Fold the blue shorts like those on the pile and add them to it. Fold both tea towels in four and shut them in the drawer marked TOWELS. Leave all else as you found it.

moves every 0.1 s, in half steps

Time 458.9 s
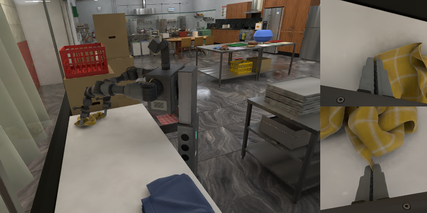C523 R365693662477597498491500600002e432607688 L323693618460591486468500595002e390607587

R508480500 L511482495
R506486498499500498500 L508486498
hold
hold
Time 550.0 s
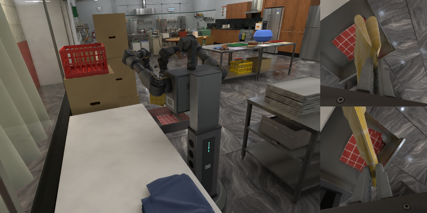C523 R501636701500596526538476589009e560548688 L472636713522596516538476589005e437565642

hold
hold
hold
hold
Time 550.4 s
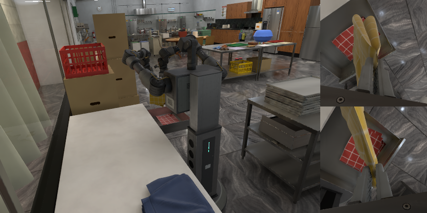C523 R501636701500596526538476589009e560548688 L472636713522596517538476589005e437565642

hold
hold
hold
hold
R512500532503486499500 L507500516503486499500
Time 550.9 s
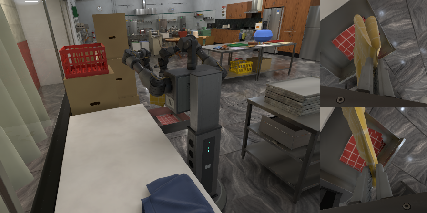C523 R501636701499596526538476589009e560548688 L472636713522596517538476589005e437565642

R522502566505472499500 L513502533507472499500
R528504588508464498500 L518504545510464499500
R527508587510464499500 L519508548510464499500
R522510582510464499500 L515510546510464499500
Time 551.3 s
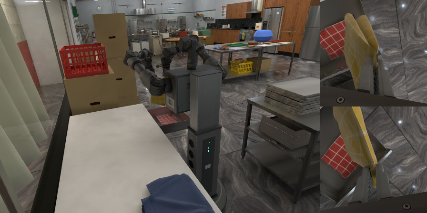C523 R506637717494595531516471594009e567549693 L476637721518595527516470594005e439567645

R516510576510464499500 L511510541510464499500
R512512576510466499500e533510523 L510512538508466498500
R511514578509468500500e528512523 L511516541508468498500
R509522581506470501500 L509522544507470499500
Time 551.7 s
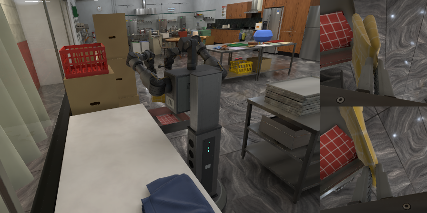C523 R509640732487593534494465594009e574551699 L477640729512593535494465594005e442571649

R506530582506472501500 L511530545508472502500
R503540580506474501500 L509538544508472502500
R500544573506474501500 L507544541506472501500
R498546561506474501500e519554536 L503548536506474501500
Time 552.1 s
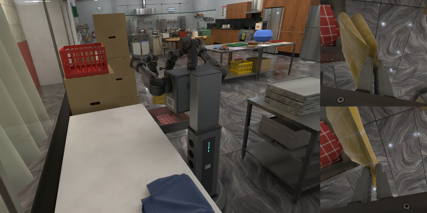C523 R509648747481592534477462590009e577559705 L479647738504591541477461589005e449576654

R496548544506476501500 L499550530506476501500
R496556528503484502500 L497554521504484500500
R495560518503494502500e499550522 L497560514
R494566510e496558523 L494564510
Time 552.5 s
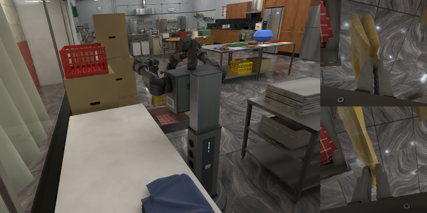C523 R508659752477591534470460586009e579569711 L479658742500590543469459586005e452584658

R496566507e495556520 L496566507
R500556500 L500556500
R505544487 L505544487
R515532462e518526513 L512532463
